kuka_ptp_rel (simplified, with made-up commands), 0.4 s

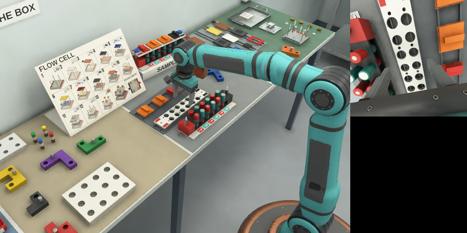R joints -19 7 99 0 74 90, 685 212 69, 0 0 -100, 95 32 0, 74. Camera -273 859 1030, 62 -39 -68, -51 -86 3

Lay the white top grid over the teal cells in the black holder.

PTP_REL {A1 0.11, A2 0.83, A3 2.48, A4 0.00, A5 -3.33, A6 -0.12}
